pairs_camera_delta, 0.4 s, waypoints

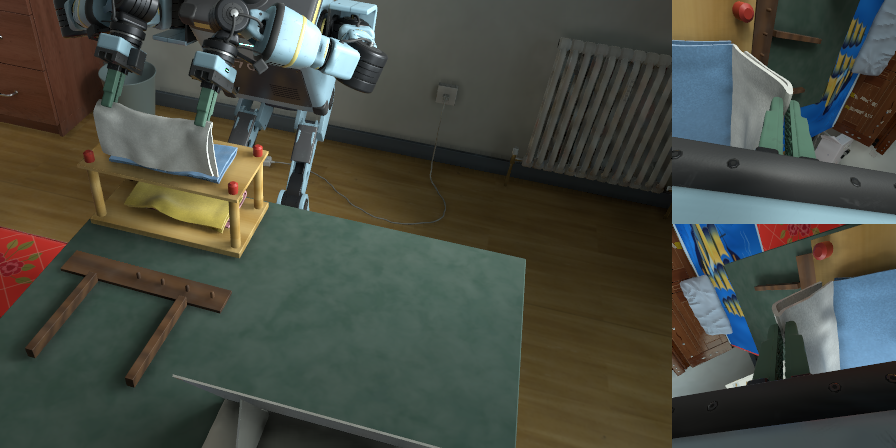R -454 -245 1283, -26 97 2, 16 3 99, 5. L -262 -201 1251, -25 97 2, -17 -3 -99, 5. Base. Camera 981, 7 -76 -65

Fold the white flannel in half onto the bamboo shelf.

R: position x=+2 y=+15 z=+20 rotation rx=-1.7 ry=-0.5 rz=+0.4 grip=-5 | L: position x=+1 y=+14 z=+21 rotation rx=-1.1 ry=-0.6 rz=+0.4 grip=-5 | base forward=+0 left=+0 turn_left=+0.0
